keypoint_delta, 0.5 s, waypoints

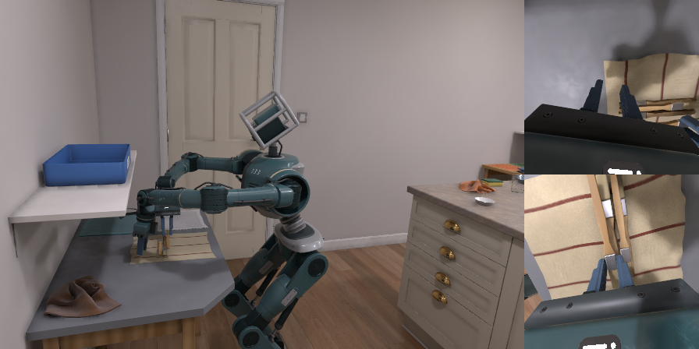R -377 617 1414, 6 97 -22, -96 0 -28, 19. L -428 613 1240, -15 99 1, 2 0 100, 32. Base. Camera 1426, 1 24 97, 100 -4 0

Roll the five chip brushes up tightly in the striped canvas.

R481502495495501498504501501 L481506500490501483517500496 B500500500
